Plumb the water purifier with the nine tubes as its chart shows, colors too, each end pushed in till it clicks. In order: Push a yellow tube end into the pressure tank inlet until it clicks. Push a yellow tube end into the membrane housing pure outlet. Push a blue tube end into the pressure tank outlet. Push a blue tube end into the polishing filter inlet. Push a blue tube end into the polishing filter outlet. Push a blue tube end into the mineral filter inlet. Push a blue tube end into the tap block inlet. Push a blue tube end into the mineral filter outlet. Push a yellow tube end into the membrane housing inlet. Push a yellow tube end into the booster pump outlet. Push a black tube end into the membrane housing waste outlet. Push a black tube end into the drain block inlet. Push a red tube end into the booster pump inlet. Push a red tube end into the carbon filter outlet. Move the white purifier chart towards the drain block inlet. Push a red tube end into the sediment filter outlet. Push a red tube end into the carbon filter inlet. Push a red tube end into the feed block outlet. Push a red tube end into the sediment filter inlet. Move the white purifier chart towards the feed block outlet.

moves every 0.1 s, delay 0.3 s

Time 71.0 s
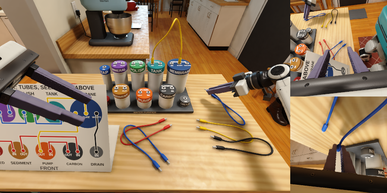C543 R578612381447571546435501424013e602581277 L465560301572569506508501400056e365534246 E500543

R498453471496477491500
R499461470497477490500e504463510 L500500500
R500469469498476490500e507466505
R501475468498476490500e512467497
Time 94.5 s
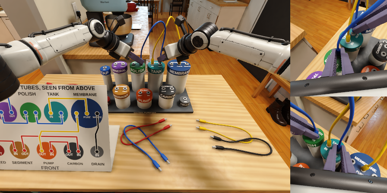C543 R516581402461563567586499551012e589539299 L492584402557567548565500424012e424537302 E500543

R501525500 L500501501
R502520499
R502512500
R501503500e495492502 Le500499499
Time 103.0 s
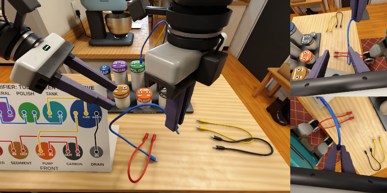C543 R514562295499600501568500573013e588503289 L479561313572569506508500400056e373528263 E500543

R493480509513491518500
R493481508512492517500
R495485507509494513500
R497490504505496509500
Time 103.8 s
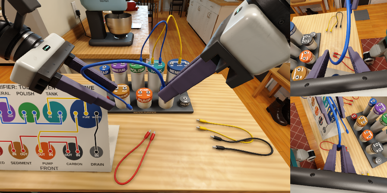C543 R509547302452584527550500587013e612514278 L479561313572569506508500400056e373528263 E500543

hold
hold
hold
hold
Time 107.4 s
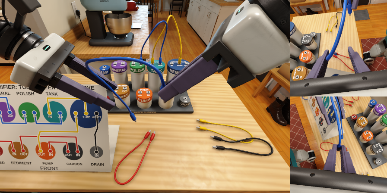C543 R509547302452583527550501587013e612514278 L479561313572569506508500400056e373528263 E500543

hold
R503496499
R506491499
R510485498
R515479496
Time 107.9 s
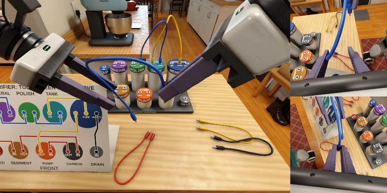C543 R509547302452583527550501587013e612514278 L479561313572569506508500400056e373528263 E500543

R519473495
R521471494
R520472495
R516476496e505494490
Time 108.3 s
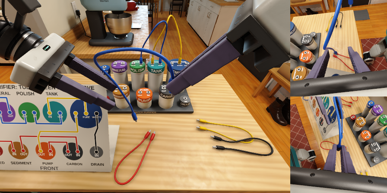C543 R513541301452583527550501587013e615514275 L479561313572569506508500400056e373528263 E500543

R511484497e503494492
R507490498
R504495500
hold
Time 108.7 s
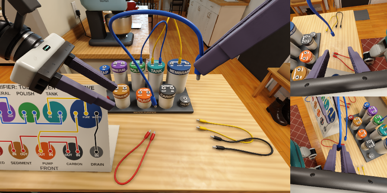C543 R522529299452583527550501587013e618512270 L479561313572569506508500400056e373528263 E500543

hold
hold
hold
hold
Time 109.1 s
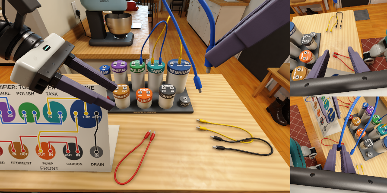C543 R524526299452583527550501587013e618511269 L479561313572569506508500400056e373528263 E500543

hold
hold
hold
hold
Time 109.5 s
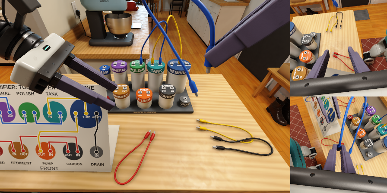C543 R524526299452583527550501587013e618511269 L479561313572569506508500400056e373528263 E500543

hold
hold
hold
hold
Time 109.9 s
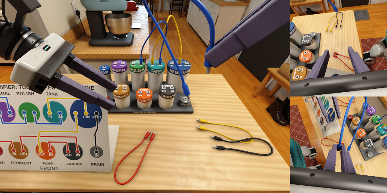C543 R524526299452583527550501587013e618511269 L479561313572569506508500400056e373528263 E500543

hold
hold
hold
hold
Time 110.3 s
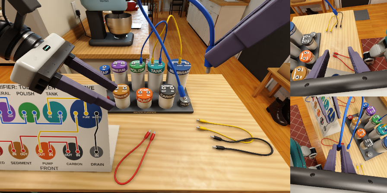C543 R524526299452583527550501587013e618511269 L479561313572569506508500400056e373528263 E500543

hold
hold
hold
hold
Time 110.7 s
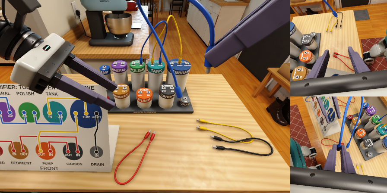C543 R524526299452583527550501587013e618511269 L479561313572569506508500400056e373528263 E500543

hold
hold
hold
hold
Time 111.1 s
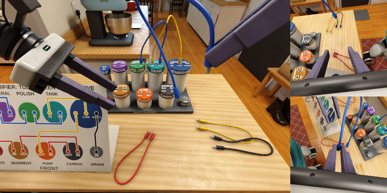C543 R524526299452583527550501587013e618511269 L479561313572569506508500400056e373528263 E500543

hold
hold
hold
hold
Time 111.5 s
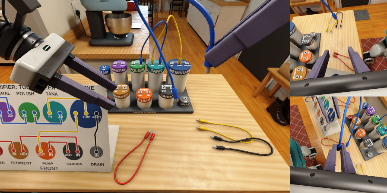C543 R524526299452583527550501587013e618511269 L479561313572569506508500400056e373528263 E500543

hold
hold
hold
hold
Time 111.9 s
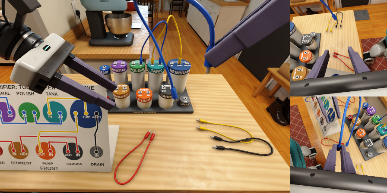C543 R524526299452583527550501587013e618511269 L479561313572569506508500400056e373528263 E500543

hold
hold
hold
hold
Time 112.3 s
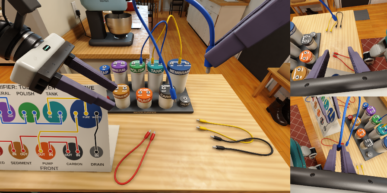C543 R524526299452583527550501587013e618511269 L479561313572569506508500400056e373528263 E500543

hold
hold
hold
hold
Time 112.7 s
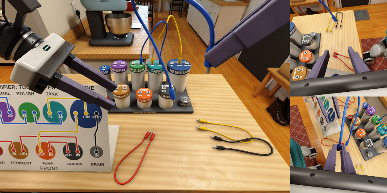C543 R524526299452583527550501587013e618511269 L479561313572569506508500400056e373528263 E500543

hold
hold
hold
hold
L509500500497499498485
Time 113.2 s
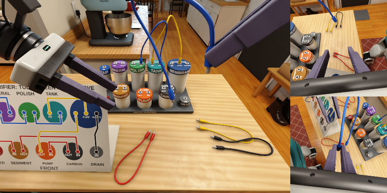C543 R524526299452583527550501587013e618511269 L479561313572569506508500400056e373528263 E500543

L519499500495497495500
L529498500493494492500e509498512
L537498500490492490500e510497514
L540497501490491489500
L540497502490491489500
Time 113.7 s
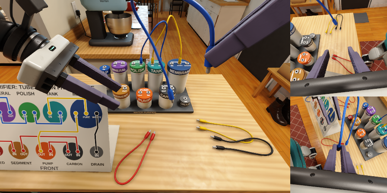C543 R524526299452583527550501587013e618511269 L483560313574567505510496401056e374529265 E500543

L537499502492493490500
L533501503495494492500
L529503504497496495500
L524505505e515497515
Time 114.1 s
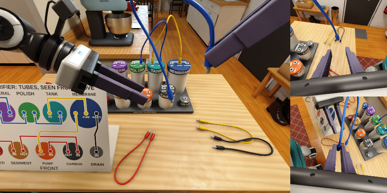C543 R524526299452583527550501587013e618511269 L500559314583555506521479405041e379528272 E500543

L517505505e512495511
L511503503
L506502501
hold
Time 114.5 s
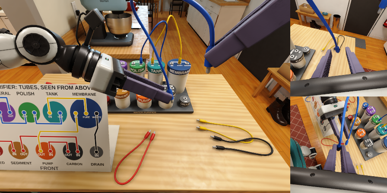C543 R524526299452583527550501587013e618511269 L513561316587549508524472407041e386528280 E500543

hold
L499499500500500500460
L499500500500500500460
L500500501500500500460
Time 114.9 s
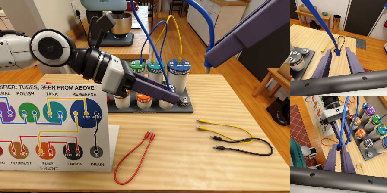C543 R524526299452583527550501587013e618511269 L516562316587549508524472407041e388527282 E500543

hold
hold
L500500499500500500478
hold
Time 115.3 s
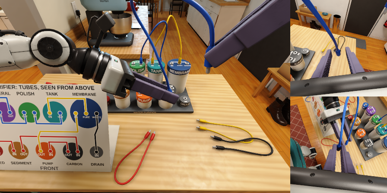C543 R524526299452583527550501587013e618511269 L516562317587549508524472407033e388527282 E500543

hold
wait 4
R497503507501501500500 L495498508501499500500
R493507517501504501500 L488495517501498501500
R487513530501507502500 L479491529501497503500
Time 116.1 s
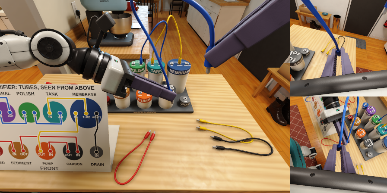C543 R524526299452583527550501587013e618511269 L516562316587549508524472407013e388527282 E500543

R483518540501509502500 L474488539502495503500e495497495
R481520545501510502500 L470487543503495504500e497494496
R481521547502510502500 L469486544503494504500e499495498
R481521547503511502500 L469485545503494504500e502493500
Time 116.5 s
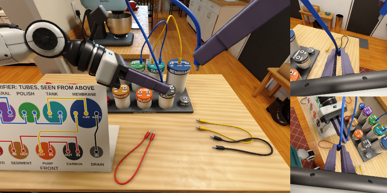C543 R520529306452583530554500584013e616511272 L511559324585551511527474408013e387528281 E500543

R481521547502511502500 L469487545503494505500
R481520547502511502500 L469491545503494505500
R481520548503511502500e475501519 L469497544502494504500
R481521548503511502500e474501518 L469508543502494504500
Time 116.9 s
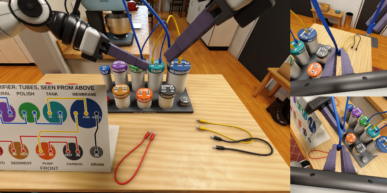C543 R512539326456581539567501575013e608513281 L497553343581555520536479409013e386526280 E500543

R481521547503511502500 L470516543503494505500
R481521547502511502500 L470521543503493505500
R481521548502511502500 L470523543502493505500
R481521547503511501500 L470523543502494504500e515505512
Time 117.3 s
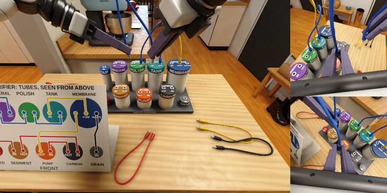C543 R502549349462579548579501561013e594515291 L481553365575560529546486412013e391526284 E500543

R482520547503511501500 L470523543502494505500
R482520547503511502500e460509513 L472522541502493505500
R482521547503511502500e457510511 L477522538502493505500
R483520545503511501500 L488521531502493505500
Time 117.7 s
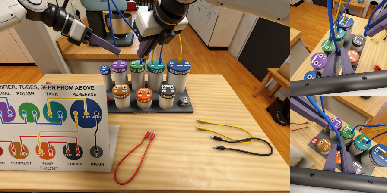C543 R494558367468577555587501549013e582518297 L469562381568564536553491416013e395529288 E500543

R485520542503511501500 L499518522502493505500
R489518535504511501500 L504513514502495504500
R494515526504510501500 L505508508501497503500
R497511517502507501500 L503504503
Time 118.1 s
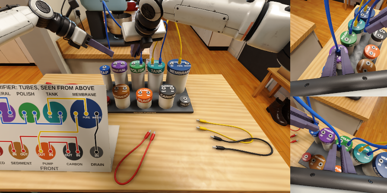C543 R486567387476575561594501535013e563523302 L459572397560567543561496421013e405532294 E500543

R499507511501505500500
R500503505
R500501501501501500500
hold
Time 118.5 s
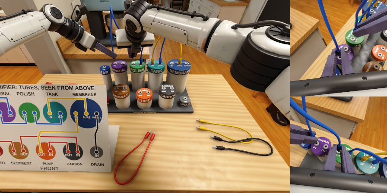C543 R482574399484573567598502521013e547529302 L461576401554569547565500424013e409533296 E500543

hold
hold
hold
hold
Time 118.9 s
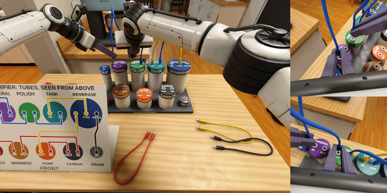C543 R482575401486572568598501519013e545530302 L461576401554569547565500424013e409533296 E500543

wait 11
L500502500
L500505500
L500507500
L500508500
R501503500 L500510500
R502507499 L500512501
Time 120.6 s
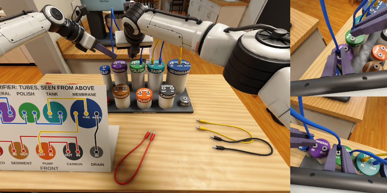C543 R482575401486572568598501519013e545530302 L461577401554569547565500424013e409533296 E500543

R502509500 L500514501
R501510501 L500519500
R500512501 L500521500
R500514501 L500525500
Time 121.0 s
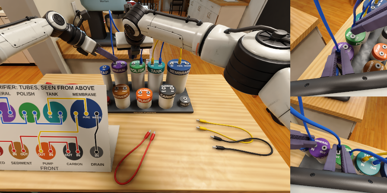C543 R483576400486572568598501519013e546530302 L461581401555569547565500424013e408536296 E500543

R500516502 L500522500
R500520501 L500520500
R500522501e498505501 L500512501
R500525501 L500503501e504493500
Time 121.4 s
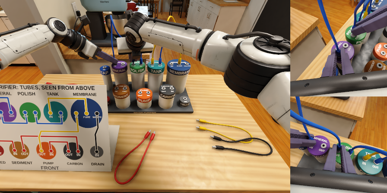C543 R483580401486571569598501519013e547533303 L461583402556567549565501424013e407538296 E500543

R500522501 L500502501
R501519500 L500501500
R501511500 L500501500499500500500
R501502500
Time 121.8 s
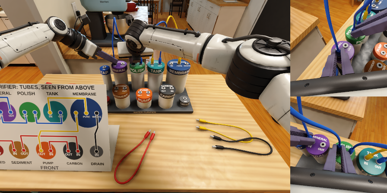C543 R483583401485570570598501519013e547533304 L461583402555568548565501424013e408537297 E500543

R500500500
hold
hold
hold
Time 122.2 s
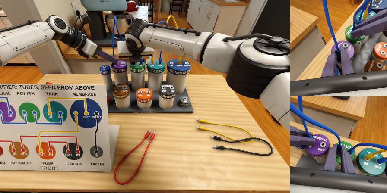C543 R483583401486571569598501519013e547533303 L461583401555569548565501424013e408536296 E500543

R500500499499500500512 L500501500500500500512
hold
hold
hold
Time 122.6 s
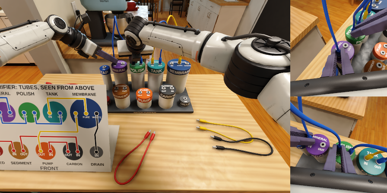C543 R483583401486572568598501519013e546533302 L461583401555569548565500424013e408536296 E500543

hold
hold
R501499498 L498498499
R501498494 L494497495
R503494487 L489494491
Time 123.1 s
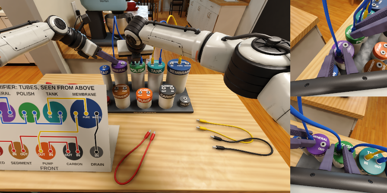C543 R483583400486572567598502519025e546533302 L461583401555569548565500424025e408536296 E500543

R505490479500498500500 L486492488
R509486470500494500500 L484488485498500498500
R513483461500488500500e553483496 L481483482494499495500
R517482453500481500500e564484490 L475476477489496488500
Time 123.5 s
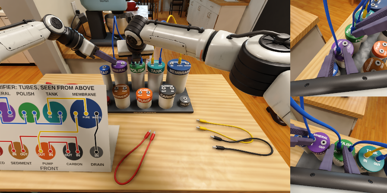C543 R484582397486572567598502519025e550531303 L458582399555569548566500425025e404535294 E500543

R520483447500475500500e569491484 L468470470482494481500
R522483443500472500500e569498478 L463467466478493476500
R523483442500471500500e564502473 L463464465477493474500
R523483441500470500500e558505469 L463464465477493474510
